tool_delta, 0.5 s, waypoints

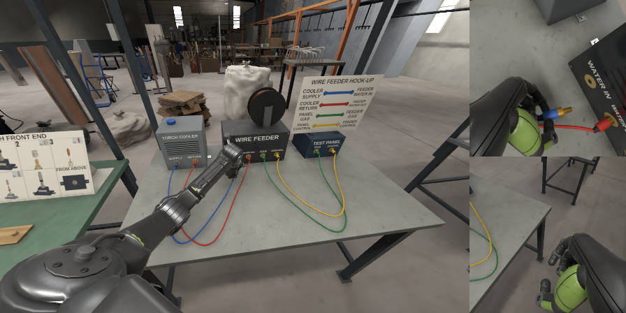R 453 349 109, -28 87 41, 94 16 29, 12, tips 17 27 106, 17 67 108, 6 43 74, -10 40 66, -21 39 60. L 24 538 601, 60 63 49, 76 -64 -9, 3, tips 17 -34 106, 19 -59 108, 6 -45 63, -10 -43 56, -22 -42 51. Base. Camera 599, 0 61 79, 100 0 0

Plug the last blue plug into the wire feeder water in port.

R500500500500500500500i500500500m500500500r500500499l500500500 L538476522498508476497t503484491i503516490m500500500r500501500l500500500 B500500500
